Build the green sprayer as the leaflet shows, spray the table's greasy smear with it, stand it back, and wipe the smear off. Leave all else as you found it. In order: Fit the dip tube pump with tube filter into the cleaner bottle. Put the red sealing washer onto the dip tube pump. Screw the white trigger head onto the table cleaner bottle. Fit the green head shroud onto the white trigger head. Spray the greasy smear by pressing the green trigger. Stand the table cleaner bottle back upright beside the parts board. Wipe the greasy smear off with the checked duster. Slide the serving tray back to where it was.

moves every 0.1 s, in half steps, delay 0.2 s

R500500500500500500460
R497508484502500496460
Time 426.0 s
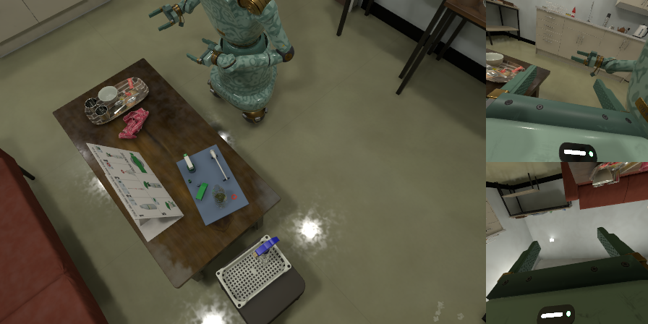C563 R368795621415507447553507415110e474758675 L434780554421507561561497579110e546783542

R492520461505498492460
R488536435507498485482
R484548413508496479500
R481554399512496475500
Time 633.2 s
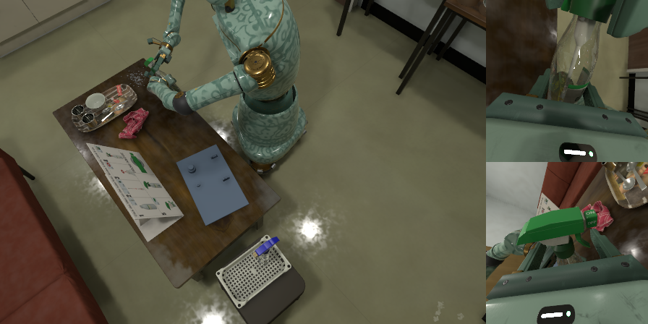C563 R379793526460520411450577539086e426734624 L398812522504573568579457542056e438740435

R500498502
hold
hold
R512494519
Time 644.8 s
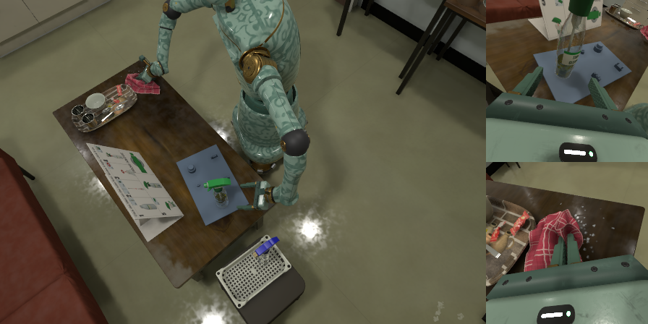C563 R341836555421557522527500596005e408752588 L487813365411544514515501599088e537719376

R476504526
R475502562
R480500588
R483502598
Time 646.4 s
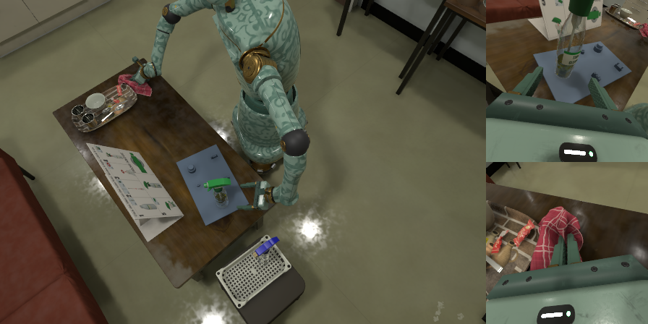C563 R332836554421557522527500596005e408754583 L487813365411544514515501599088e537719376

R505502492
hold
hold
R522478498500494500500
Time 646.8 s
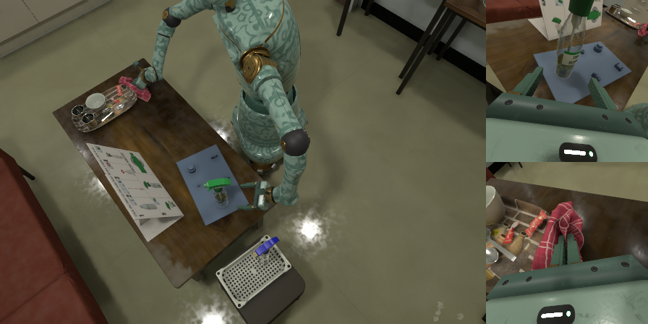C563 R334836548421557522527500596005e408756580 L487813365411544513515501599088e537719376

R546452498500488500500
R564426496498482502500
R575412487498476504500e509452583
R579406465500474504500e508456564
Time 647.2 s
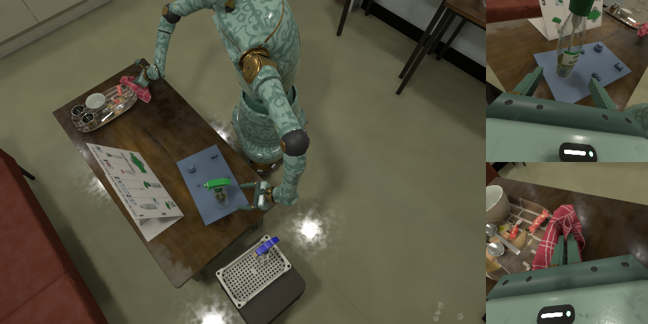C563 R339832548420557519523500597005e408753587 L487813365411544514515501599088e537719376

R575408441500474504500e503468536
R565414418500472504500e495478508
R548424401500470504500e484486483
R514444384498468504500e472490456
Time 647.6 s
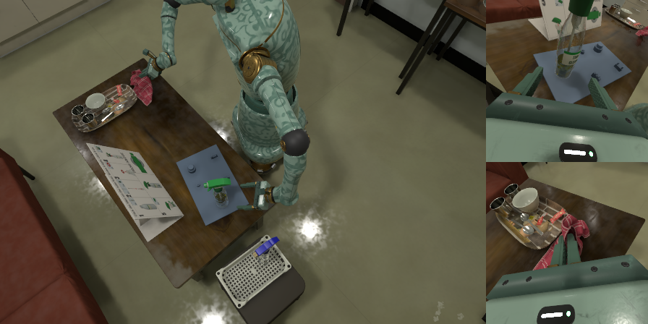C563 R356812541417556503504501600005e409744600 L487813365411544513515501599088e537719376

R481464373498468504500e466490433
R458478369498470504500e465488421
R451486372498470504500e468486414
R447492372500470502500
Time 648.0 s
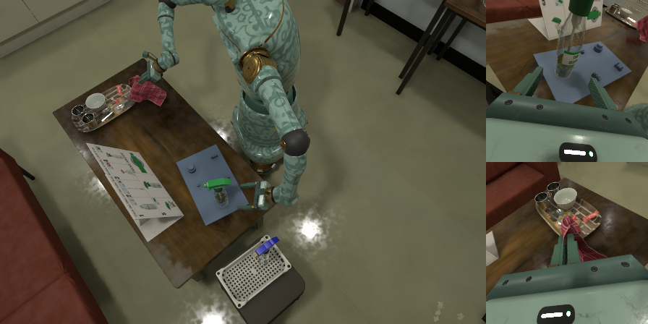C563 R359801517417553484482501598005e404741592 L487813365411544513515501599088e537719376

R447498376500472502500
R454522394500476500500
R467552419500482498500
R482576451502488496500
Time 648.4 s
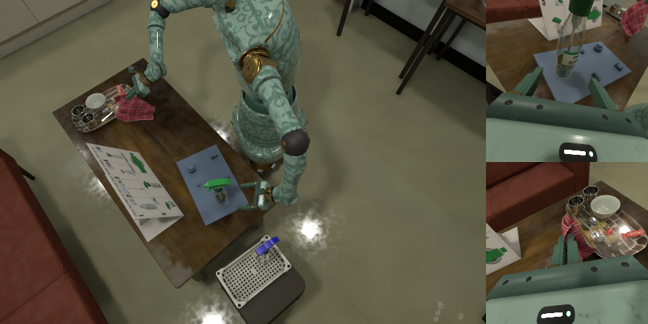C563 R347799489421552467462500592005e398739572 L487813365411545513515501599088e537719376

R492590479502494496500
R499594494501498494500
R502592500503498494500
R502574502
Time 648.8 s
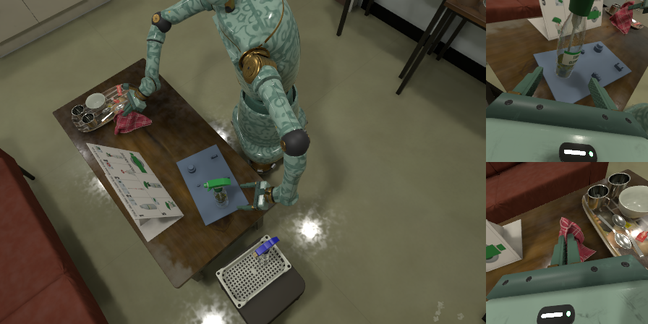C563 R342815477425554461453500589005e401746557 L487813365411545513515501599088e537719376

R502554504502500496500
R502532504
R502516502500500500540
R502504500500500500540
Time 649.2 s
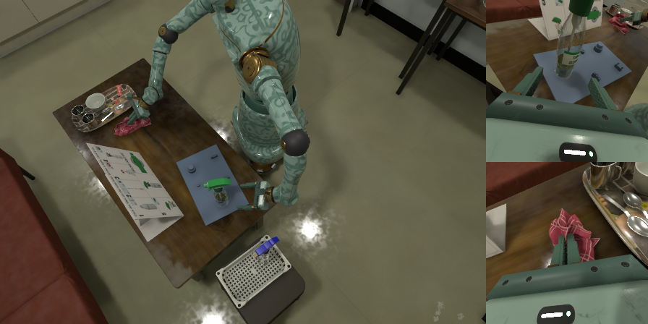C563 R342831477428557461453500588005e407755550 L487813365411544513515501599088e537719376

R502492500500500500540
R510468505500500500525e480474524
R519452512e472466543
R515464511e489490539
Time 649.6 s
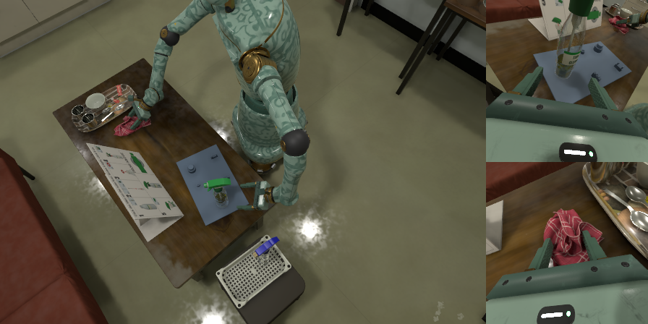C563 R342833477428558461453500588059e408756549 L487813365411544513515501599088e537719376

Re508522525
Re518536519
Re522538516
Re525538514
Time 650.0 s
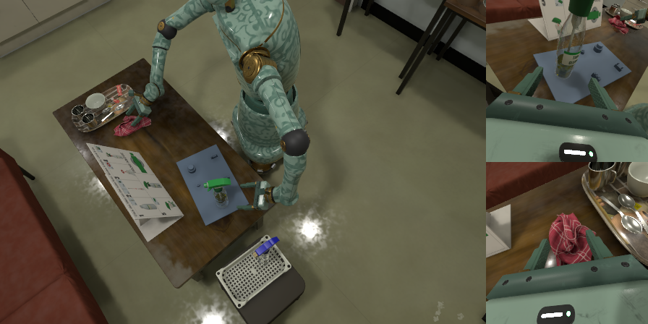C563 R345826478428558461453500588070e405754556 L487813365411544514515501599088e537719376

Re527538510
R505488508500500500486e520528522
R517448529502498498500e499500558
R517424555504496496500e482472588
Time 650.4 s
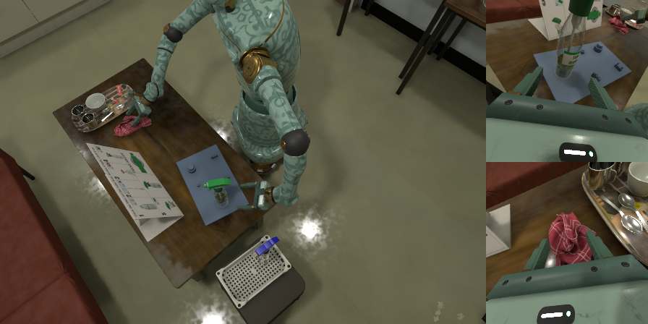C563 R345826478428558461453501588070e411762559 L487813365411544513515501599088e537719376

R498448589507492489500e476452596
R476482611511490485500e478440594
R467496621511490483500
R467502621510488481500
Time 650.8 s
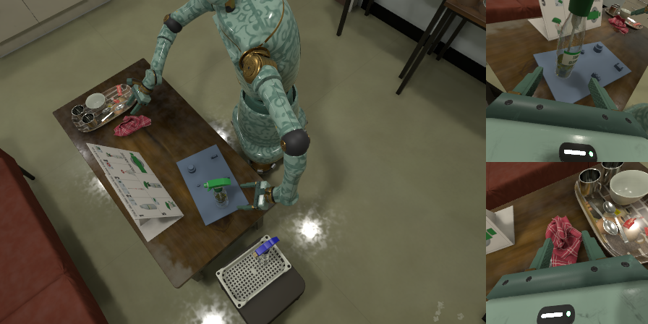C563 R347815490432562461450500587056e408758576 L487813365411544514515501599088e537719376

R464512616510488481500
R465526603512490481500
R467542581511490483500
R471550557509492487500
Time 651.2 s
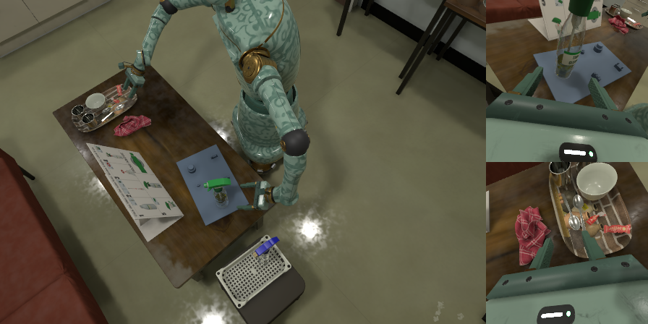C563 R340816516444573461443500582056e406744592 L487813365411544514515501599088e537719376

R477546536507494491500
R486534519505496493500
R493516509
hold
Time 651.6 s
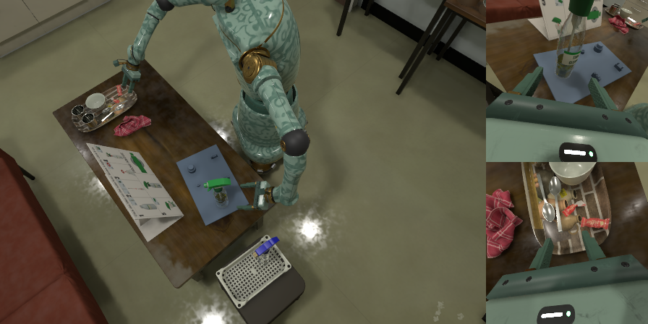C563 R333826529454581463438500578056e403740589 L487813365411544513515501599088e537719376

hold
R502520500502500498500
R502540500503498494500
R504540504503500494500
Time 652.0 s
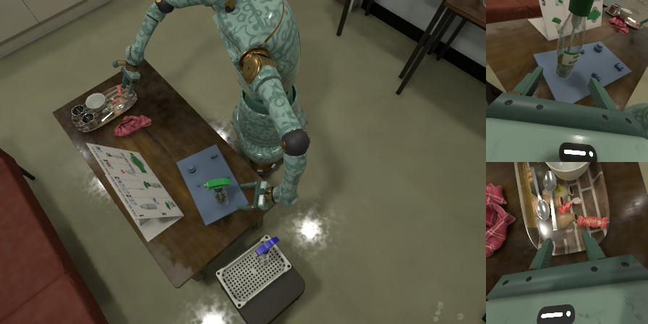C563 R332828530455582464437500578056e403741587 L487813365411544513515501599088e537719376

R505526506504500498500
R509512507
R513504509
R515502515
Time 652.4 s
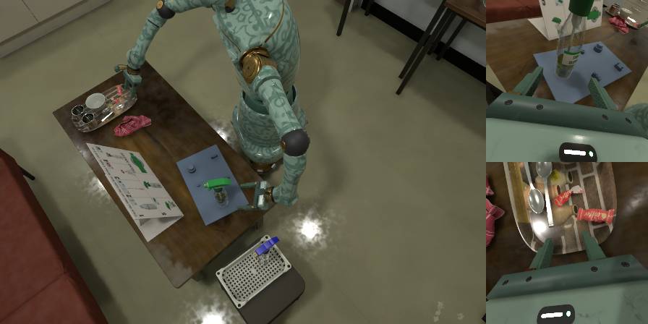C563 R333836531459584466437500578056e403746583 L487813365411544514515501599088e537719376

R520502518
R526502522
R530500523500498498500
R530500523
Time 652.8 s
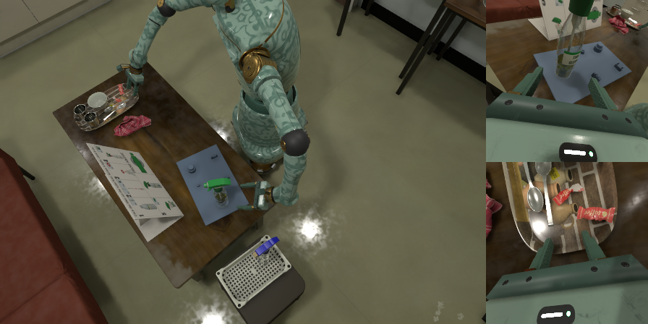C563 R336836533458584466437500578056e404745587 L487813365411544513515501599088e537719376

R528500524
R528500524
R530500523
R530500523500498500500
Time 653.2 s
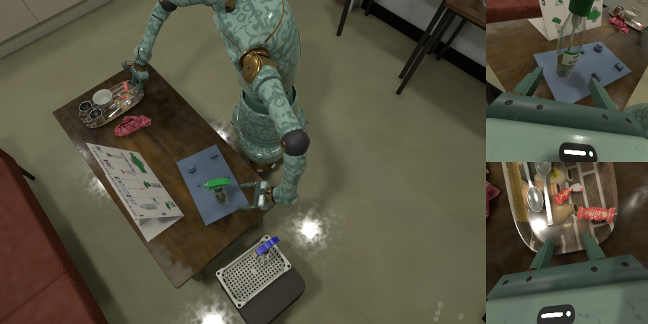C563 R342836538459585466436501577056e406743594 L487813365411544514515501599088e537719376

R526496522
R511478509
R502456500500502502500
R512442501497510508500
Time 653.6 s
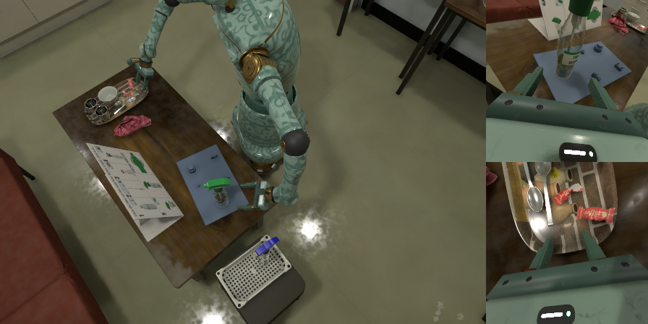C563 R348836543459584465436500577056e409742601 L487813365411544514515501599088e537719376

R527436512491520515500
R544426520486532525500
R557418527483538532500
R555418527483538534500
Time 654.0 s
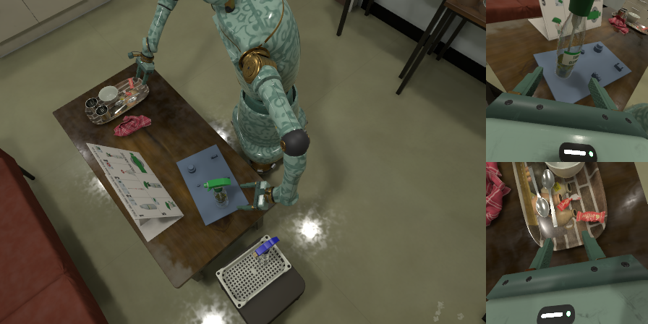C563 R351825544452581467442499581056e414740610 L487813365411544514515501599088e537719376

R548428522485534529500
R537446515488526523500
R527462512491518517500
R515482507
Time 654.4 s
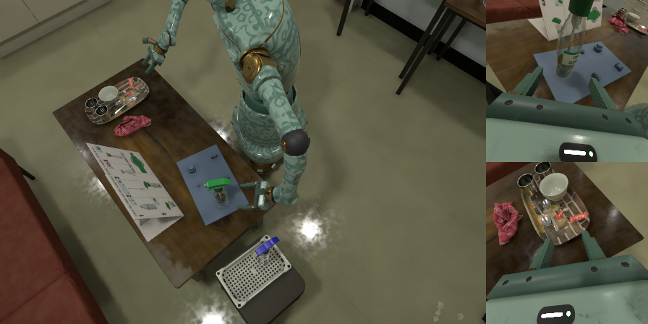C563 R363808550427564475466499594056e428740623 L487813365411544513515501599088e537719376

R504496502498502502500
R502500500
hold
hold
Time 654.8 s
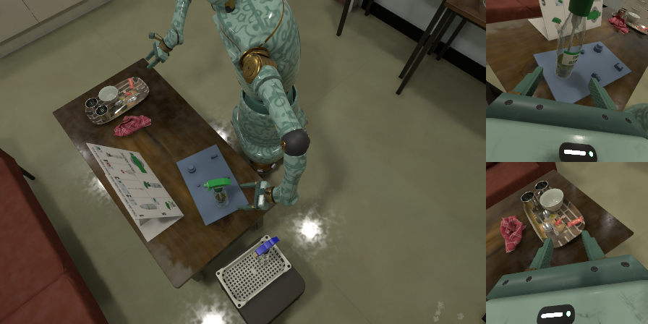C563 R366803551421558478474500597056e431740625 L487813365411544514515501599088e537719376

hold
hold
hold
hold
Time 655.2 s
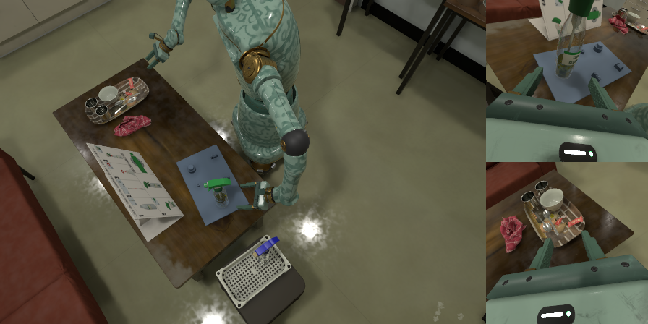C563 R366803551421557478474501597056e431740625 L487813365411544513515501599088e537719376

hold
hold
hold
hold
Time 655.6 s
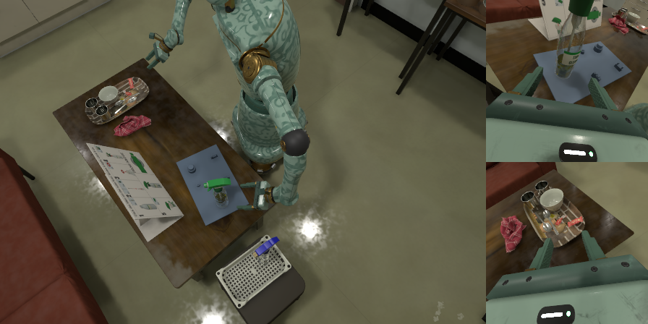C563 R366803551421558478474501597056e431740625 L487813365411544513515501599088e537719376

hold
hold
hold
hold
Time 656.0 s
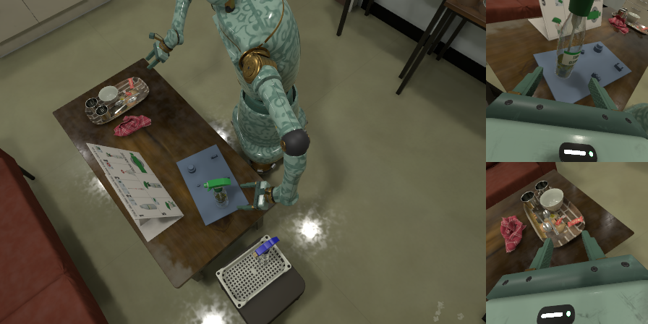C563 R366803551421558478474501597056e431740625 L487813365411544513515501599088e537719376

hold
hold
hold
hold
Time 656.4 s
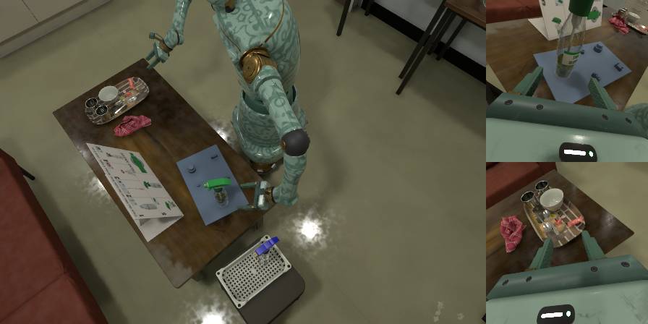C563 R366803551421558478474501597056e431740625 L487813365411544513515501599088e537719376

done
